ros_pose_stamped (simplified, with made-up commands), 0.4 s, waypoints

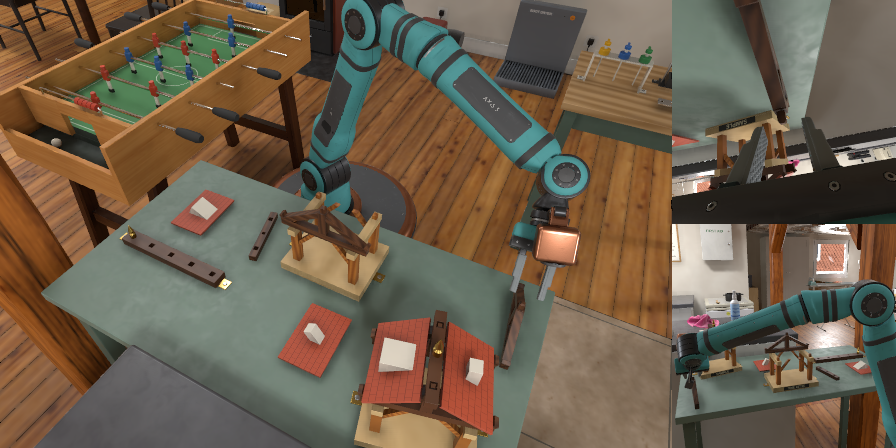R 248 780 105, 68 28 -68, -39 92 0, 40. Camera 880 903 825, -49 -50 -71, -72 70 0
pose: {position: {x: 0.2484, y: 0.7801, z: 0.1051}, orientation: {x: -0.181, y: 0.898, z: 0.079, w: 0.394}}
gripper: {position: 0.0398}

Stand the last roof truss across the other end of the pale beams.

pose: {position: {x: 0.2696, y: 0.7881, z: 0.0544}, orientation: {x: -0.178, y: 0.897, z: 0.078, w: 0.396}}
